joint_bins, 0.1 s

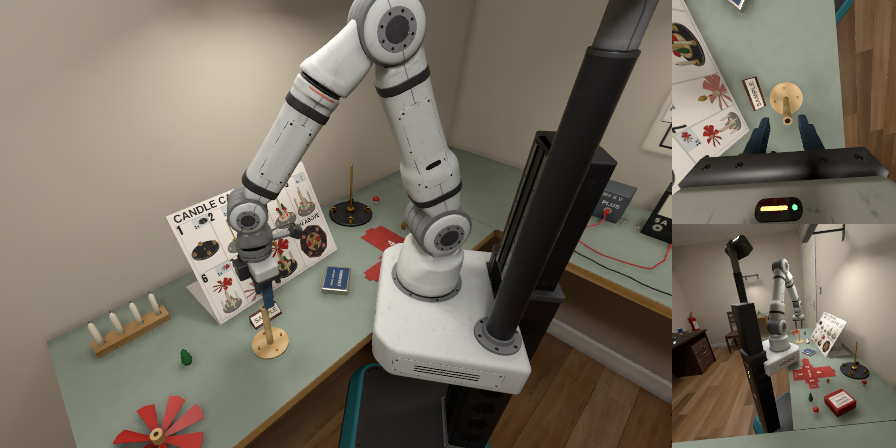R joints -23 16 130 0 35 161, 412 152 157, -1 -1 -100, -68 73 0, 40. Torso joints 519. Base. Camera 156 649 725, 15 -80 -58, -98 -18 -1

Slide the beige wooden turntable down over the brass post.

128 129 127 128 128 128 94 128 128 128 128
